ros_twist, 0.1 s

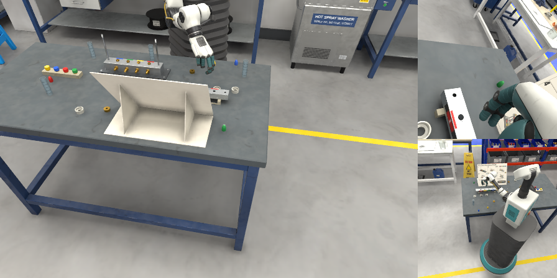R 577 -292 997, -1 0 -100, 100 4 -1, 35, tips 15 22 124, 24 71 125, 6 72 125, -10 40 66, -21 39 59. Base. Camera 1522 -836 1663, -60 36 -71, 51 86 1

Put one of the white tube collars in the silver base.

twist: {linear: {x: 0.065, y: 0.198, z: -0.120}, angular: {x: 0.04, y: 0.03, z: 0.50}}
gripper: {position: 0.036}
thumb: {thumb_x: 0.002, thumb_y: -0.038, thumb_z: 0.007}
index: {index_x: -0.002, index_y: 0.029, index_z: 0.008}
middle: {middle_x: 0.000, middle_y: 0.021, middle_z: 0.006}
ring: {ring_x: 0.000, ring_y: 0.000, ring_z: 0.016}
little: {little_x: 0.009, little_y: 0.001, little_z: 0.006}
cmd_vel: {linear: {x: 0.000, y: 0.000}, angular: {z: 0.00}}
